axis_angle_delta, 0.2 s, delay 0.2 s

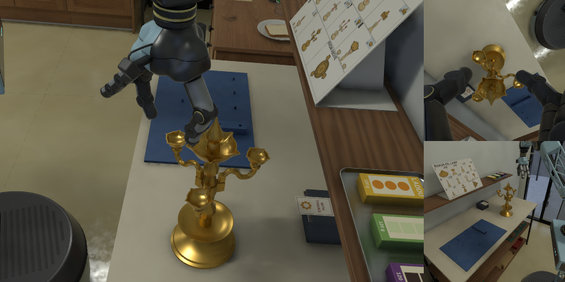R 468 -602 450, -1 0 -100, -50 86 0, 69, tips 0 -47 176, 30 122 159, 0 45 178, -30 124 157. Camera 301 -1159 906, 31 70 -65, 94 -34 8

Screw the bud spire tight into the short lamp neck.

done
